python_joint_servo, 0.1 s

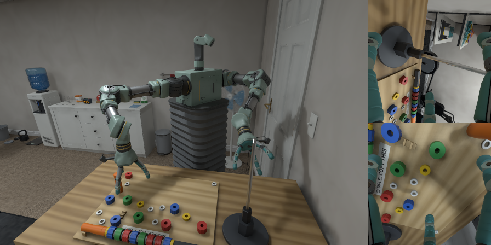R joints 77 100 -96 96 -114 84 27, 267 -636 156, 0 0 -100, -57 82 0, 142, tips 0 -82 147, 71 41 146, -70 41 147. L joints 99 -13 -130 79 33 -46 -21, 615 -228 230, 71 -50 -50, 64 16 75, 142, tips 0 82 147, 71 -41 147, -71 -41 147. Torso joints 506. Base. Camera 968 -832 671, -76 55 -35, 60 80 -4
right.servo_j([1.351, 1.744, -1.679, 1.673, -1.993, 1.475, 0.464])
right.gripper.move(0.142)
right.move_thumb(0.000, -0.082, 0.147)
right.move_index(0.071, 0.041, 0.146)
right.move_middle(-0.070, 0.041, 0.147)
left.servo_j([1.724, -0.228, -2.276, 1.386, 0.584, -0.802, -0.375])
left.gripper.move(0.142)
left.move_thumb(0.000, 0.082, 0.147)
left.move_index(0.071, -0.041, 0.147)
left.move_middle(-0.071, -0.041, 0.147)
torso.move(0.506)
base.move(0.000, 0.000, 0.000)

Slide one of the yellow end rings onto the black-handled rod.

right.servo_j([1.351, 1.746, -1.685, 1.664, -1.984, 1.466, 0.453])
right.move_middle(-0.071, 0.041, 0.147)
left.servo_j([1.726, -0.237, -2.276, 1.384, 0.593, -0.806, -0.376])
base.move(0.043, 0.023, -0.050)
